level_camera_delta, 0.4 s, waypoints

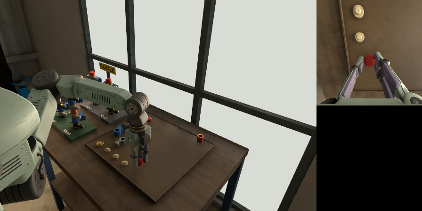R -64 570 615, 0 100 0, 67 0 74, 28. Base. Camera 1443, 1 47 88, 100 -2 0

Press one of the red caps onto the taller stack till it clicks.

R412410563501505501492 B500500500
